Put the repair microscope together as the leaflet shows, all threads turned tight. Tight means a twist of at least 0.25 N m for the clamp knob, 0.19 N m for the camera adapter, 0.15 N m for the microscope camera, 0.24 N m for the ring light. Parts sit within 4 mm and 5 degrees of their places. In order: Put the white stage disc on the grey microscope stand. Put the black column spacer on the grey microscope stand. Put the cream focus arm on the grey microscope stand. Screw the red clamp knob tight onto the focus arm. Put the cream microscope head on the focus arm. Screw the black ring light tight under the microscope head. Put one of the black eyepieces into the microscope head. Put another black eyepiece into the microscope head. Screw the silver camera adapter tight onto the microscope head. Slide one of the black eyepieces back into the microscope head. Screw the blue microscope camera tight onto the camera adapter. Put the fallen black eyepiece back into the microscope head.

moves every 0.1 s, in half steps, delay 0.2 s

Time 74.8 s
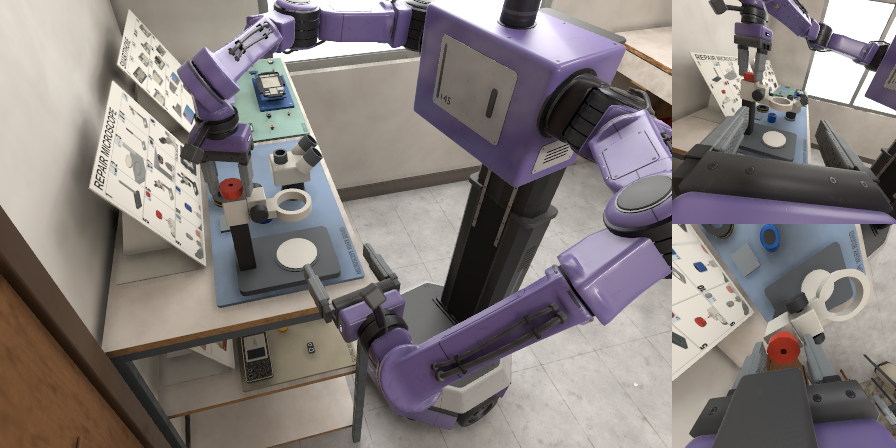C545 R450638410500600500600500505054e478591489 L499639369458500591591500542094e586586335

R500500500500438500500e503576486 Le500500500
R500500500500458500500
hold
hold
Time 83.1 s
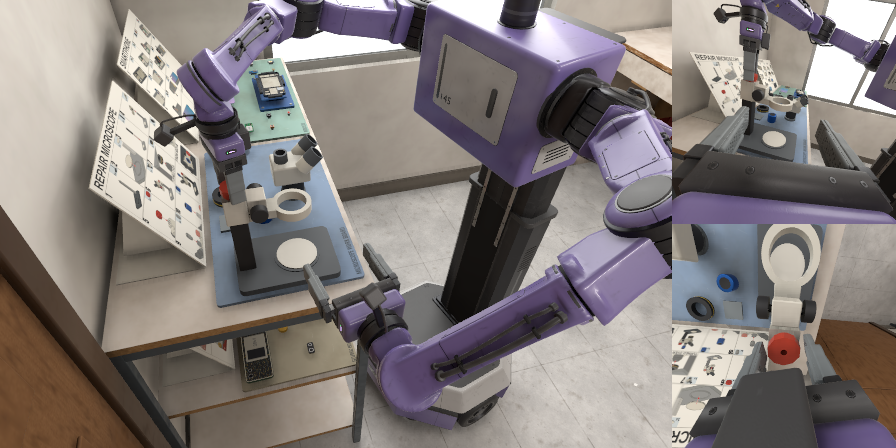C545 R450638410500600500568500427054e478586489 L499639369458500591591500542094e586586335

R500500502500366500500
R500500502500392500500
R500500500500414500500
R502500498500426500500e499548490
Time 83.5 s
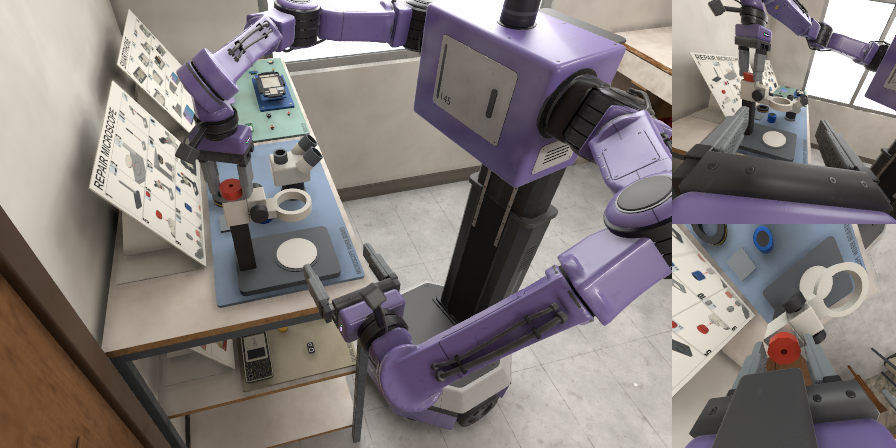C545 R450638410500600500600500498054e478591489 L499639369458500591591500542094e586586335

R502500498500438500500e503576484 Le500500500
R500502500500458500500
hold
hold
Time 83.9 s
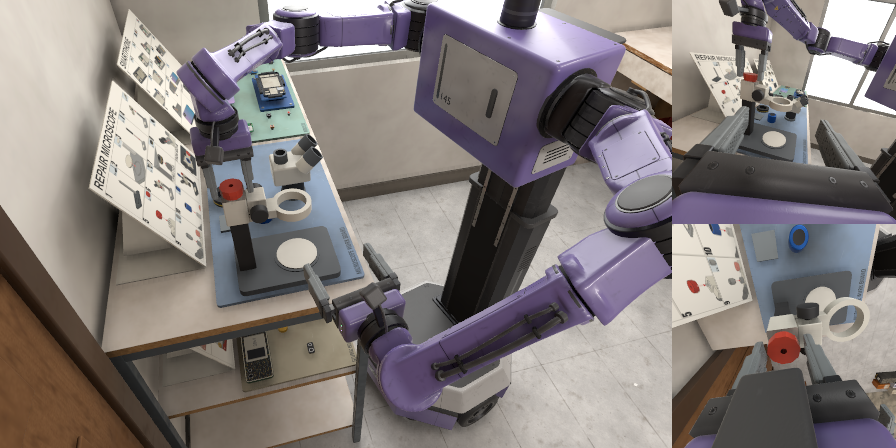C545 R450638410500600500594500534054e478596488 L499639369458500591591500542094e586586335

hold
hold
hold
R500498500500500500481
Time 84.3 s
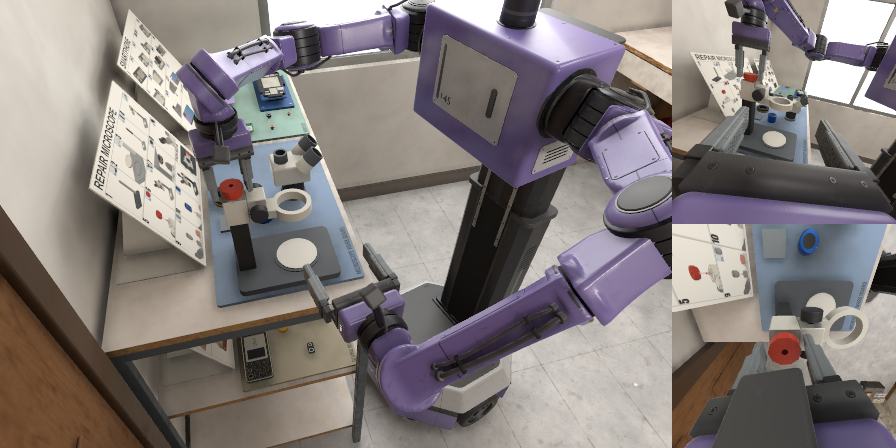C545 R450639410500600500590500543054e478602487 L499639369458500591591500542094e586586335

hold
hold
hold
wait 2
R500500500500518500500e500502498
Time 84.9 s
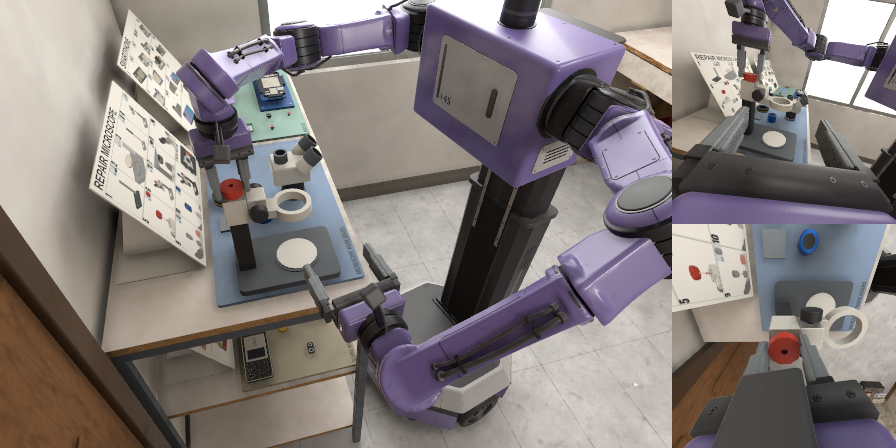C545 R450638410500600500590500543040e478601487 L499639369458500591591500542094e586586335

R500500500500562500494
R500500500500606500500e498482506
R500500500500638500500
R500500500500650500500e498468506
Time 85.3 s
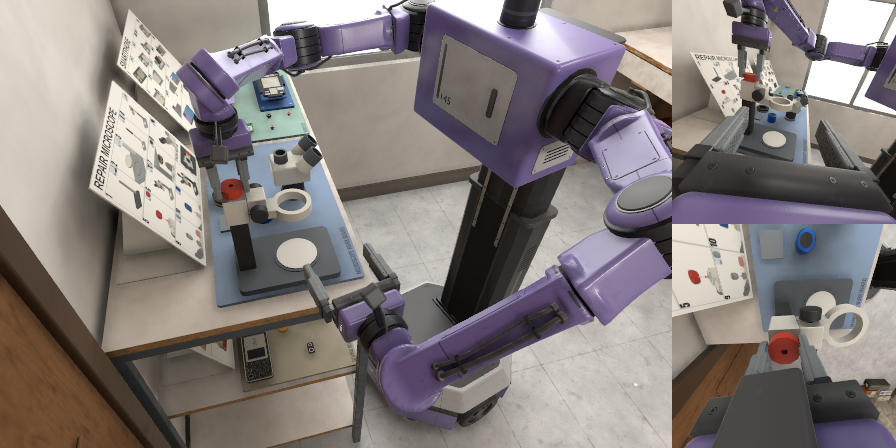C545 R450638410500600500596500528040e478600488 L499639369458500591591500542094e586586335

R500500500500656500500
R502500500500658500500e500468506
R502500500500658500500
R502500500500658500500e502468504
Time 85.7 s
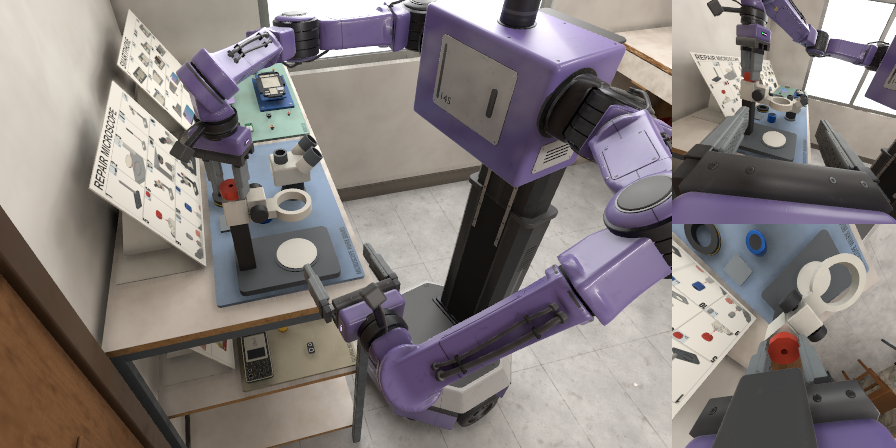C545 R450638410500600500588500452040e477595489 L499639369458500591591500542094e585586335

R502500500500658500500
R502500500500660500500e504466502
R502500500500660500500
R502500500500660500500e506466500
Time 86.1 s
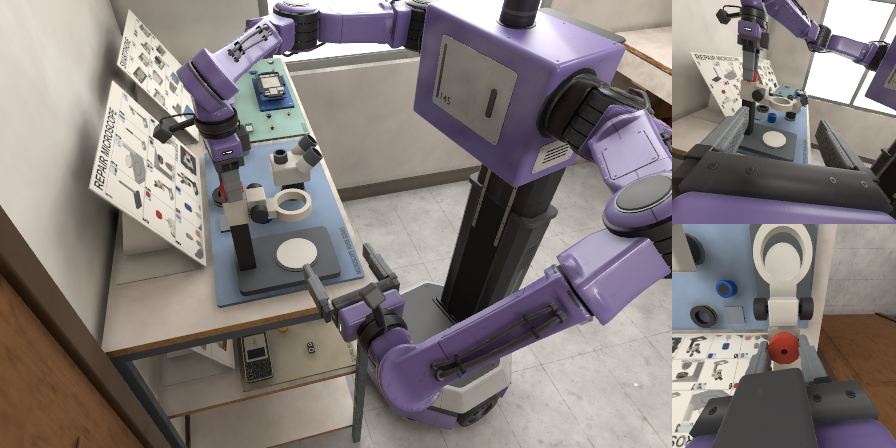C545 R450638410500600500532500405040e478591489 L499639369458500591591500542094e586586335

R502500500500658500500
R502500500500658500500
R502500500500658500500e508466495
R502500500500660500500
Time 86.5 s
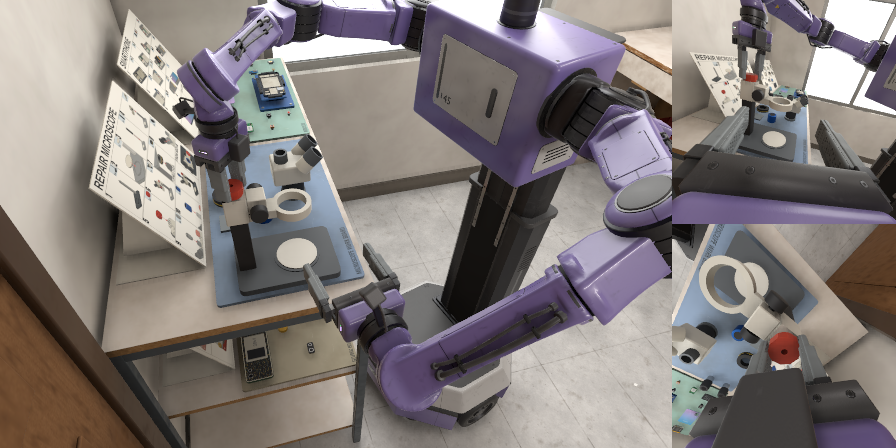C545 R450638410500600500441500419040e479584489 L499639369458500591591500542094e586586335

R502500498500660500500
R502500498500658500500e513468489
R502500498500658500500
R500500498500658500500
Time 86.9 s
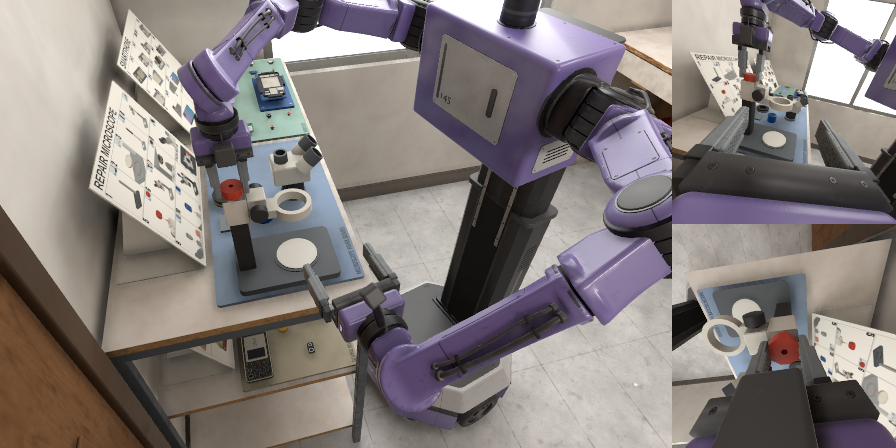C545 R450638410500600500400500491040e481578488 L499639369458500591591500542094e586586335

R500500498500660500500e517468489
R500500500500660500500
R500500500500658500500
R500500500500658500500e521466485
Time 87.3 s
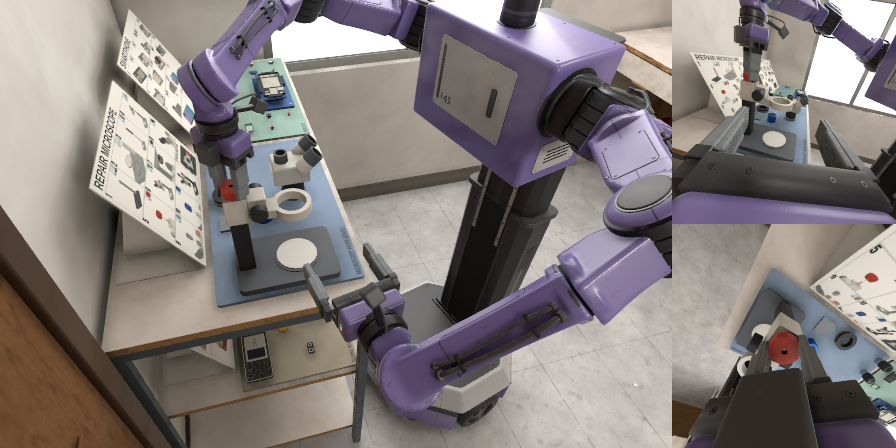C545 R450639410500600501427500568040e483573486 L499639369458500591591500542094e586586335

R500500500500658500500
R500500500500660500500
R500500500500660500500e525470482
R500500500500660500500
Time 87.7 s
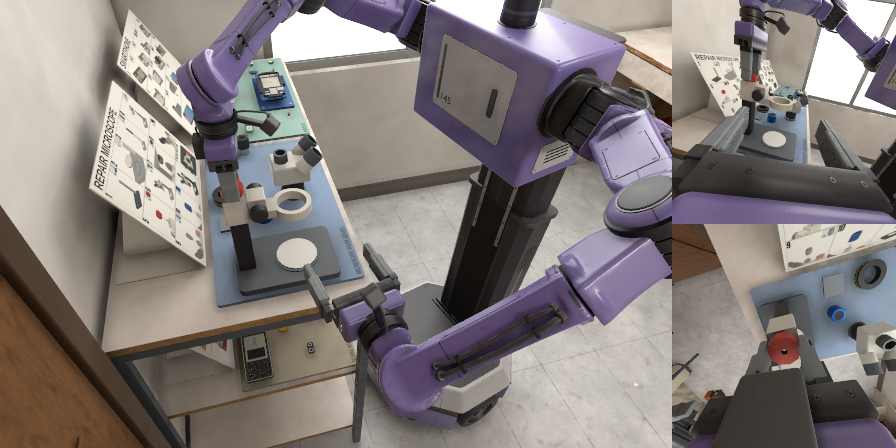C545 R450639410501600500503500600040e487568484 L499639369458500591591500542094e586586335

R500500500500658502500
R500500500500658502500e530472476
R502502500502660500500e545468461
R500500502502650500500e560466448
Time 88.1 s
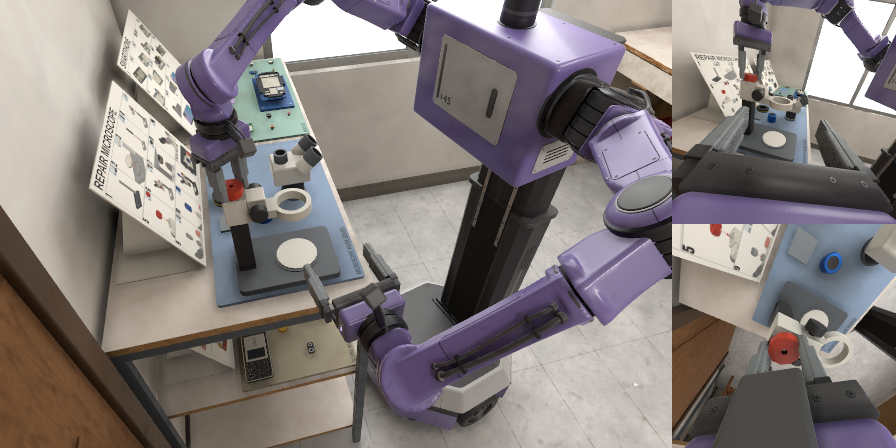C545 R450639410501600500576500565040e491563481 L499639369458500591591500542094e586586335

R500500502500624500500e566468440
R500500502500588500500e564476444
R502498502500550500500
R502498502500524500500
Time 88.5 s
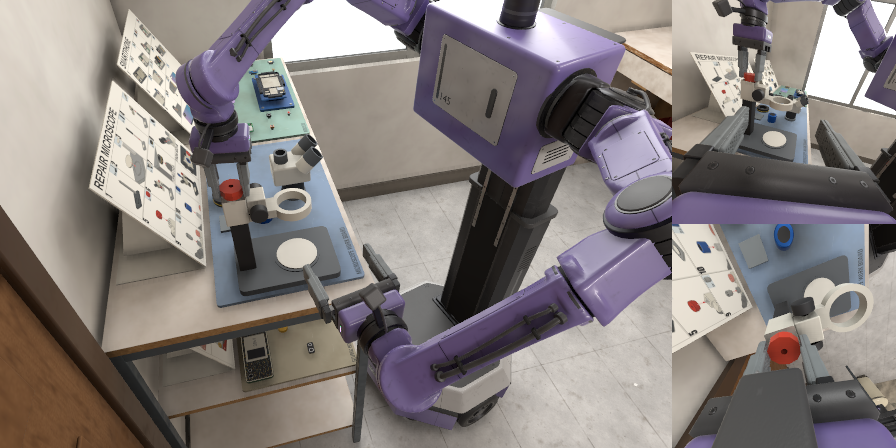C545 R450639410500600500600500496042e500558473 L499639369458500591591500542094e586586335

hold
hold
R502498502
hold
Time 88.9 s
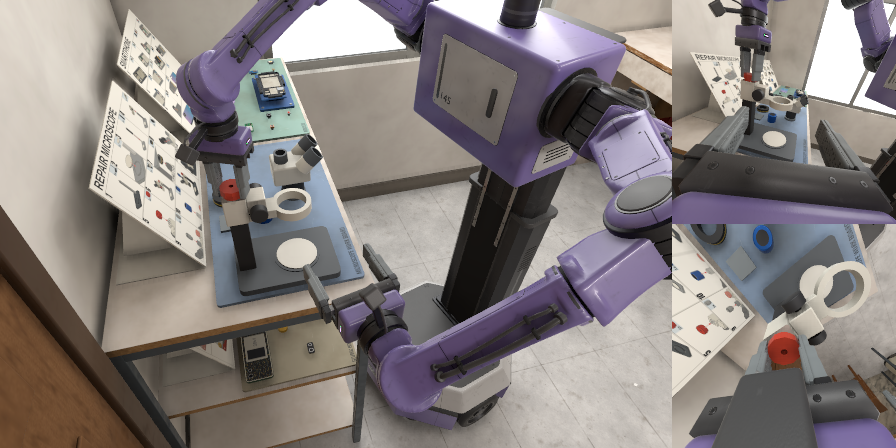C545 R450639410500600499598500481040e503557470 L499639369458500591591500542094e585586335

hold
R502498502500502500514
hold
hold
hold
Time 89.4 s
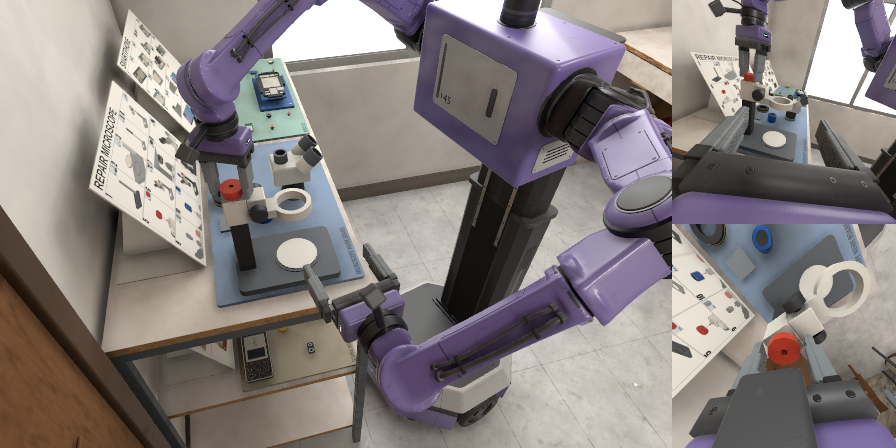C545 R450639410500600499598500481054e503557470 L499639369458500591591500542094e585586335

hold
hold
hold
hold
R510480537500468500534
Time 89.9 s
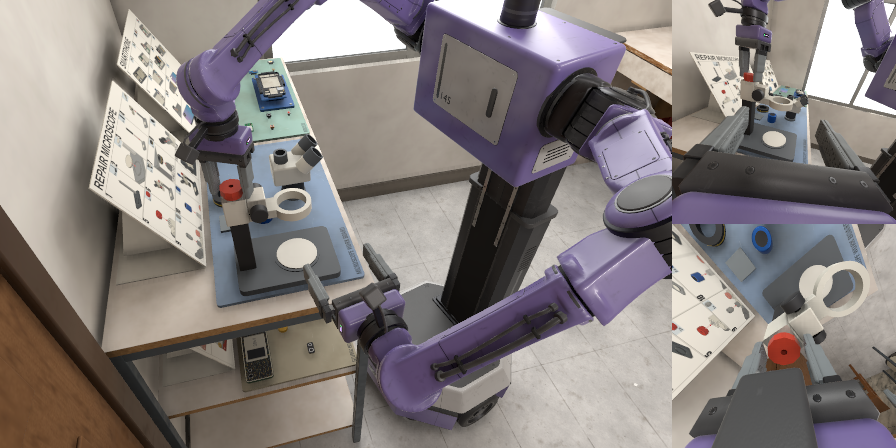C545 R450639410500600499598500480054e503557470 L499639369458500591591500542094e585586335

R517464573500436500500
R527458612500402500500
R535466633500384500500
R539494643502374500500e497440640
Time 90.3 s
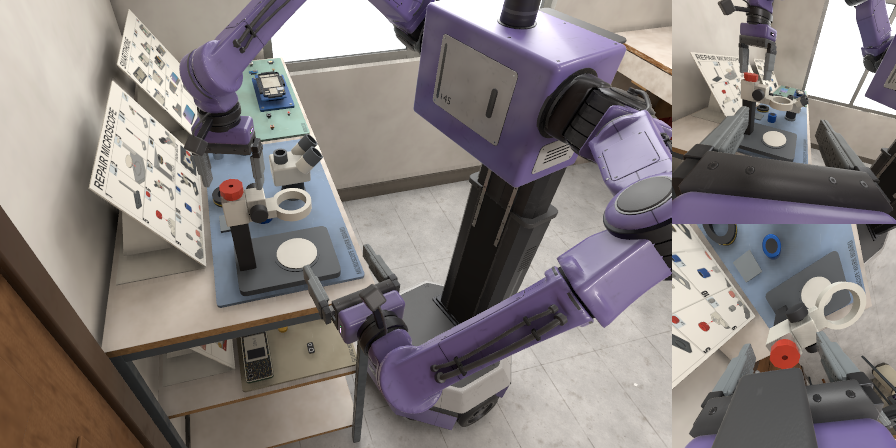C545 R452635418500600500600500505088e504550478 L499639369458500591591500542094e585586335

R539522643502370500500e486462645
R539548641502368500500e476484647
R537564639502368498500e472502644
R539572639502368498500e470516646
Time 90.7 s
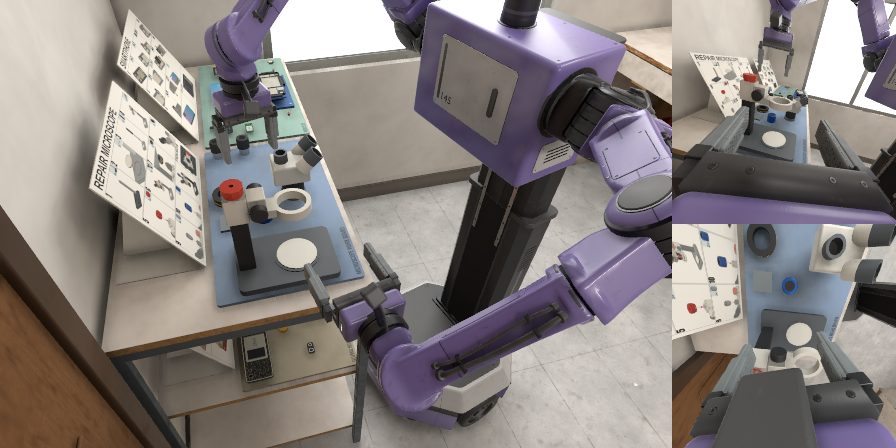C545 R457636440499600500575501566088e503542499 L499639369458500591591500542094e586586335

R539574639500370498500e474530647
R537574635500374500500e478542643
R534572623500384500500e485548631
R526566590502414500500e486546593
